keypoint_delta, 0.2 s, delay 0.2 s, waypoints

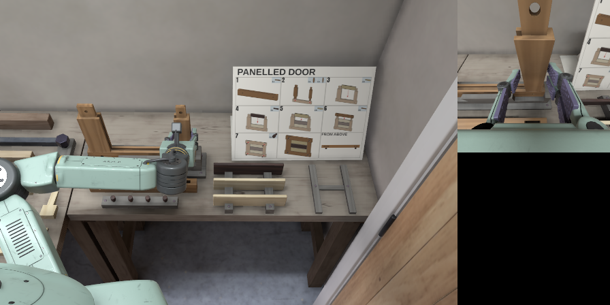R -109 905 716, 1 52 86, 100 0 -1, 50. Base. Camera 1078, 2 81 59, 100 -2 0

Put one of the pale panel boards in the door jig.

R500490485488500500512500500 B500500500
